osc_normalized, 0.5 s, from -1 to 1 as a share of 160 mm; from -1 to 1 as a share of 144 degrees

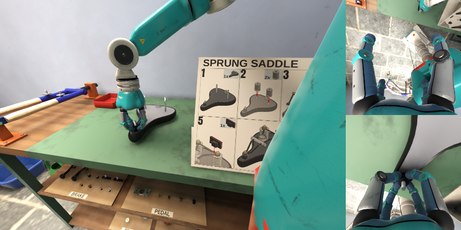R 446 -229 58, 0 1 -100, -97 -23 0, 16, tips 0 -14 122, 15 0 123, 0 15 123, -15 0 123. L 420 -9 525, 0 0 -100, 0 -100 0, 126, tips 0 73 123, 73 0 123, 0 -73 123, -73 0 123. Base. Head -49 29. Camera 137 -69 277, 58 -66 -48, -75 -66 0

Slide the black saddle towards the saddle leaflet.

[-0.003, -0.002, -0.016, 0.000, 0.000, 0.000, 0.64, 0.000, -0.115, 0.053, 0.157, 0.000, 0.085, 0.000, 0.161, 0.082, -0.167, 0.000, 0.086, 0.000, 0.000, 0.000, 0.000, 0.000, 0.000, -1.00, 0.000, 0.000, 0.000, 0.000, 0.000, 0.000, 0.000, 0.000, 0.000, 0.000, 0.000, 0.000, 0.000, 0.000, 0.000, 0.000, 0.000]
